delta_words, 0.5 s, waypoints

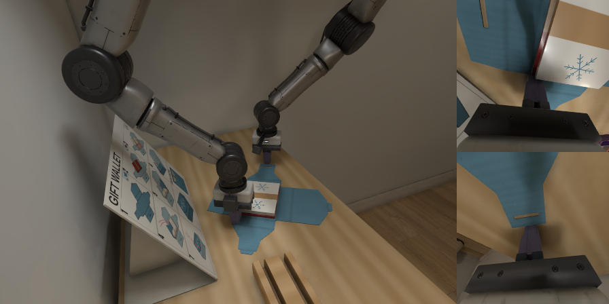R 95 503 823, 1 100 3, -97 0 24, 0. L -24 502 540, 0 100 0, 97 0 -24, 0. Base. Camera 516, -4 49 87, 100 9 0

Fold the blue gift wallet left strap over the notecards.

R up 20 near 5 tipaway 0 open 1 L down 4 tipaway 0 B499500500
